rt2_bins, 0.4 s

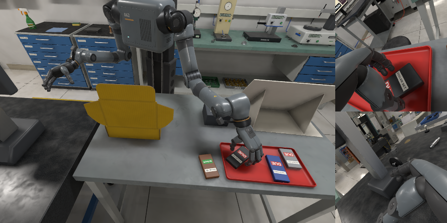R 539 -206 160, 62 68 -39, 74 -67 -1, 96, tips 17 -13 122, 29 104 124, 6 107 125, -18 107 122. L 401 686 31, 1 0 -100, -46 -89 -1, 63, tips 17 -7 124, 27 -86 125, 6 -87 124, -16 -86 121. Base. Camera 871 578 584, -67 -34 -66, -48 88 3

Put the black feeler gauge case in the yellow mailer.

0 128 128 128 128 128 128 0 128 128 128 128 128 128 128 128 128 128 128 128 129 127 122 128 126 127 87 128 128 128 128 128 128 128 128 128 128 128 128 128 128 128
